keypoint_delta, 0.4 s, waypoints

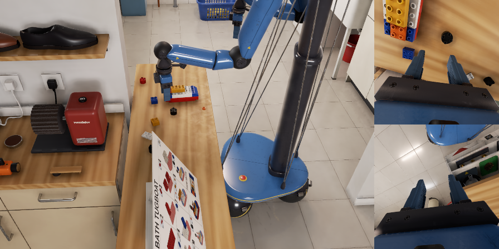R 265 877 1722, 0 100 0, -22 0 -97, 50. L -99 935 1254, 0 100 1, 25 1 -97, 50. Base. Camera 1034, 0 67 75, 100 0 0

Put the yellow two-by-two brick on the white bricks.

R500500500 L454539416508499501491500496 B500500500
